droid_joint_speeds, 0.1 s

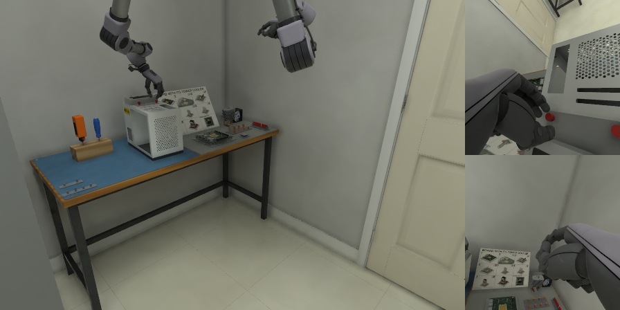R joints -7 21 136 62 -65 -6, 418 -141 1331, 13 60 -79, 75 46 47, 0, tips 33 78 95, 26 110 121, 5 40 64, -11 38 58, -27 36 55. L joints 9 34 71 64 -78 -97, 418 468 1044, 9 15 -98, -21 97 13, 21, tips 15 -29 124, 22 -65 126, 5 -65 125, -11 -40 66, -27 -37 59. Torso joints 802. Base. Camera -925 -478 1353, 87 31 -38, 34 -94 1

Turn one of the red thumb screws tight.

[0.00, 0.00, 0.00, 0.00, 0.00, 0.00, 1.00, 0.000, 0.000, 0.000, 0.000, 0.000, 0.000, 0.000, 0.000, 0.000, 0.000, 0.000, 0.000, 0.000, 0.000, 0.000, -0.26, 0.08, 0.25, 0.14, 0.45, 0.54, 0.78, 0.000, 0.000, 0.000, 0.000, 0.000, 0.000, 0.000, 0.000, 0.000, 0.000, 0.000, 0.000, 0.000, 0.000, 0.000, 0.000, 0.000, 0.000, 0.00]
